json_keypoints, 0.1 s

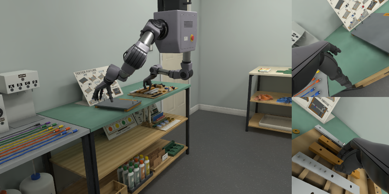R 481 -313 40, 1 0 -100, 100 0 1, 22, tips 15 27 125, 22 64 126, 5 64 125, -11 40 67, -27 38 59. L 321 389 133, 0 0 -100, -100 0 0, 96, tips 15 12 123, 26 -105 124, 5 -106 125, -16 -106 122, -40 -102 103. Base. Camera -791 1449 541, 57 -78 -26, -81 -58 -4
{"right": {"points": [479.5, -312.5, 159.7, 460.1, -312.9, 39.4, 501.7, -312.7, 39.9], "thumb": [15.1, 27.3, 124.8], "index": [21.9, 63.7, 125.7], "middle": [5.0, 64.2, 124.7], "ring": [-11.3, 40.1, 66.5], "little": [-27.1, 37.6, 59.0]}, "left": {"points": [320.7, 389.5, 253.1, 262.7, 389.5, 133.1, 378.7, 389.5, 133.1], "thumb": [15.0, 12.0, 123.1], "index": [25.9, -105.4, 124.4], "middle": [5.0, -106.2, 125.3], "ring": [-16.1, -106.3, 121.7], "little": [-39.7, -102.0, 103.2]}, "base": [0.0, 0.0, 0.000]}

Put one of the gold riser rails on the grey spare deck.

{"right": {"points": [479.4, -312.5, 158.2, 467.5, -312.4, 38.2, 491.4, -312.3, 38.2], "thumb": [17.5, 54.5, 115.2], "index": [20.9, 52.1, 121.1], "middle": [5.0, 52.2, 120.2], "ring": [-11.3, 40.1, 64.0], "little": [-27.0, 37.6, 56.5]}, "left": {"points": [320.5, 389.8, 253.4, 262.4, 389.7, 133.4, 378.4, 389.7, 133.4]}, "base": [-0.1, -0.1, 0.000]}
